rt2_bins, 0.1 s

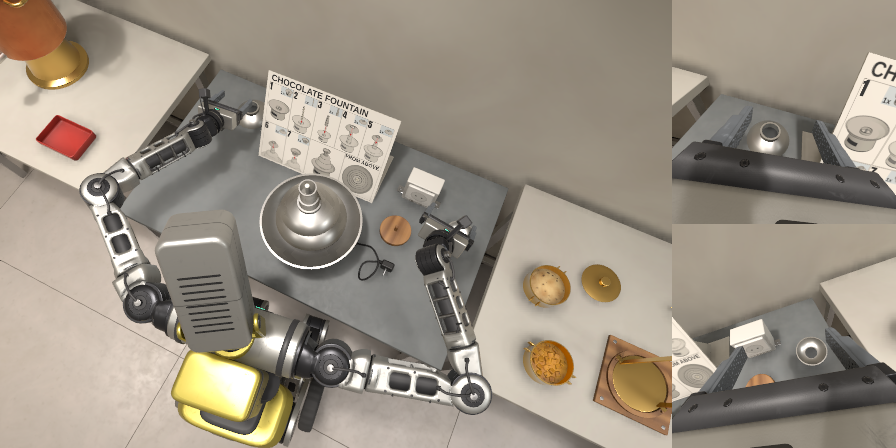R 488 -414 237, 80 -21 -57, -26 -96 -1, 110. L 701 297 184, 92 -7 -38, -7 -100 0, 84. Base. Camera 4 -233 1263, 34 10 -93, 30 -95 1

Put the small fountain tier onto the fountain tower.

0 130 121 111 128 130 122 0 137 130 114 128 128 135 61 128 128 128
